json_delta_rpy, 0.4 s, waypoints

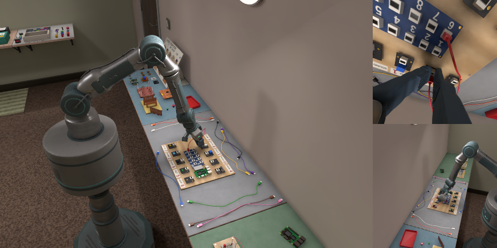R 537 -275 45, 37 -2 -93, 19 98 6, 9. Base. Camera -335 -1139 1063, 54 60 -58, 73 -68 -3

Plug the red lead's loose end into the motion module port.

{"arm": {"position": {"x": -1.0, "y": -0.2, "z": -4.4}, "rotation": {"roll": -0.1, "pitch": -0.1, "yaw": 0.1}, "grip": 0.08}}
